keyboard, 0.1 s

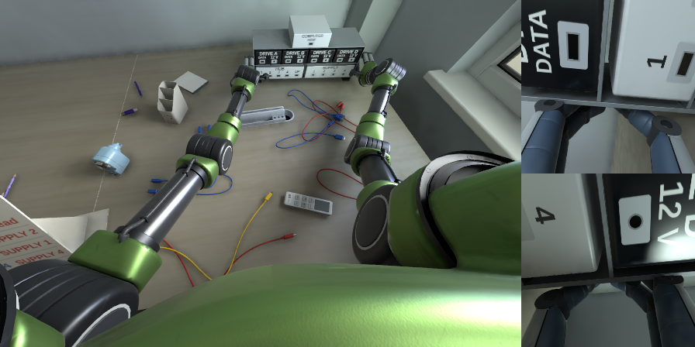R 454 474 840, -6 3 100, 2 -100 3, 6, tips 0 -10 145, 12 19 150, -12 9 147. L -51 478 820, -1 2 100, 1 100 -2, 4, tips 0 10 145, 12 -12 147, -12 -10 147. Base. Head -12 62. Camera 1305, 0 89 46, 100 0 0

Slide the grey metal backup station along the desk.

R> d1 f2 w1 z8 index 0 -1 0 L> d1 f1 w1 z5 index 0 1 1 B -5 4 -0.2
